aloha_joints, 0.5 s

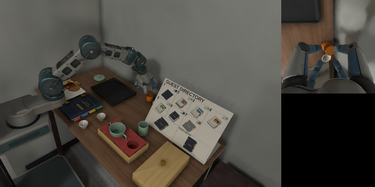R joints 4 16 44 74 -10 41 33, 775 -164 901, 38 0 -93, 65 -71 27, 58, tips 0 -39 157, 38 0 158, 0 39 158, -38 0 157. Torso joints 568. Base. Camera -27 -922 1651, 57 58 -59, 75 -66 7
[0.069, 0.284, 0.761, 1.297, -0.170, 0.711, 0.574, 0.36, 0.000, -0.039, 0.157, 0.038, 0.000, 0.158, 0.000, 0.039, 0.158, -0.038, 0.000, 0.157, 0.568, 0.000, 0.000, 0.000]

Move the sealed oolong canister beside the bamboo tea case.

[0.081, 0.264, 0.845, 1.223, -0.170, 0.701, 0.570, 0.36, 0.000, -0.038, 0.158, 0.038, 0.000, 0.158, 0.000, 0.038, 0.158, -0.038, 0.000, 0.157, 0.568, 0.000, 0.000, 0.000]
